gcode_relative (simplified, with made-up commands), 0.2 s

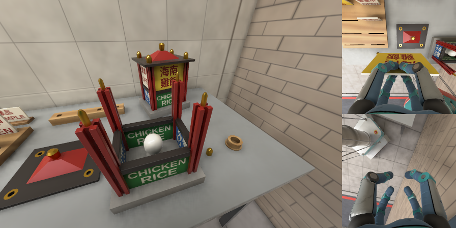R 272 -399 323, 0 0 -100, 8 -100 0, 37, tips 0 -25 123, 25 0 124, 0 25 123, -25 0 123. L 197 434 344, -1 -1 -100, 98 -21 -1, 5, tips 0 10 123, 10 0 123, 0 -9 123, -9 0 122. Base. Head 15 35. Camera 161 23 307, 79 21 -57, 26 -97 0

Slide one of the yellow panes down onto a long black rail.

T1 G91 G1 X0.0 Y0.0 Z0.0 A0.0 B0.0 C0.0 S36.8
T2 G91 G1 X10.0 Y-41.7 Z12.2 A0.2 B0.0 C0.0 S0.0
T2 M100 (middle) 1.0 0.1 0.8
